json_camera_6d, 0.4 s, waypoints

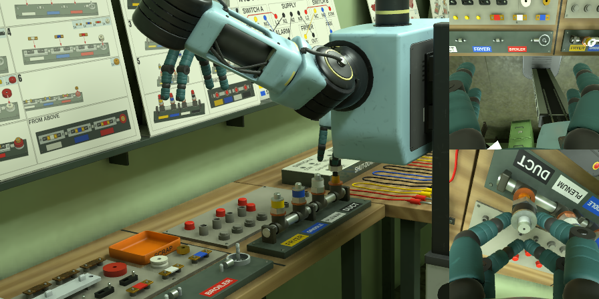R 259 20 1881, -9 97 24, -14 23 -96, 23, tips 19 -20 131, 19 19 131, -19 6 127, -19 -7 127. L -55 -116 1415, 6 97 23, 60 -21 77, 112, tips 19 66 131, 19 -66 131, -19 -66 131, -19 66 131. Base. Camera 597, -5 -97 -23
{"right": {"position": [0.259, 0.020, 1.881], "rotation": [0.987, 0.116, -0.113, -0.138, 0.231, -0.963], "gripper": 0.023, "thumb": [0.019, -0.020, 0.131], "index": [0.019, 0.019, 0.131], "middle": [-0.019, 0.006, 0.127], "ring": [-0.019, -0.007, 0.127]}, "left": {"position": [-0.055, -0.116, 1.415], "rotation": [-0.796, -0.095, 0.598, 0.603, -0.215, 0.768], "gripper": 0.112, "thumb": [0.019, 0.066, 0.131], "index": [0.019, -0.066, 0.131], "middle": [-0.019, -0.066, 0.131], "ring": [-0.019, 0.066, 0.131]}, "base": [0.000, 0.000, 0.000]}

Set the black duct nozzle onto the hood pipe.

{"right": {"position": [0.261, 0.037, 1.885], "rotation": [0.987, 0.115, -0.113, -0.138, 0.231, -0.963], "gripper": 0.008, "thumb": [0.019, -0.011, 0.129], "index": [0.019, 0.006, 0.126], "middle": [-0.019, 0.007, 0.127], "ring": [-0.019, -0.007, 0.126]}, "left": {"position": [-0.055, -0.116, 1.415], "rotation": [-0.796, -0.096, 0.598, 0.603, -0.215, 0.768], "gripper": 0.112, "thumb": [0.019, 0.066, 0.131], "index": [0.019, -0.066, 0.131], "middle": [-0.019, -0.066, 0.131], "ring": [-0.019, 0.066, 0.131]}, "base": [0.000, 0.000, 0.000]}
